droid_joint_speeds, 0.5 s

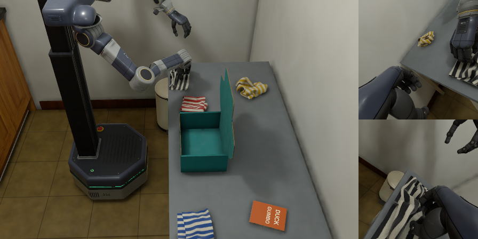R joints 23 56 -88 68 89 -52 -53, 483 26 815, 0 4 -100, 5 100 4, 26, tips 15 29 123, 21 70 125, 4 70 125, -13 67 122, -27 69 109. L joints 71 96 -117 106 79 -18 12, 488 251 942, 12 -7 -99, -86 49 -14, 43, tips 15 -18 124, 21 -76 125, 4 -76 125, -12 -76 122, -27 -78 109. Torso joints 610. Base. Camera 448 -1613 2044, 1 72 -69, 100 -2 0

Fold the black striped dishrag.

[0.00, 0.00, 0.00, 0.00, 0.00, 0.00, 0.00, 0.91, 0.002, 0.030, -0.007, 0.000, -0.018, -0.003, 0.000, -0.010, -0.003, 0.000, -0.006, 0.000, -0.001, -0.008, 0.000, 0.00, 0.00, 0.00, 0.00, 0.00, 0.00, 0.00, 0.56, 0.000, 0.000, 0.000, 0.000, 0.000, 0.000, 0.000, 0.000, 0.000, 0.000, 0.000, 0.000, 0.000, 0.000, 0.000, 0.000, 0.000, 0.000, 0.000]
